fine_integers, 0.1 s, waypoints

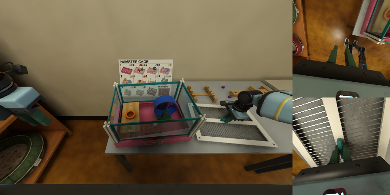R 525 -521 796, 0 0 -100, 100 -9 0, 12. L 340 329 1083, 0 0 -100, 0 -100 0, 24. Base. Head 0 45. Camera 179 -1 1350, 71 0 -71, 0 -100 0
52549,-52139,79613,-23135,-21188,30,1167,33961,32858,108313,-31414,-24,4,2355,0,0,0,5,7869

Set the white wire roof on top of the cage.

52489,-52120,84469,-23146,-21190,2,167,33891,32915,108374,-31428,-219,-18,2355,-15,46,-4,-14,7872
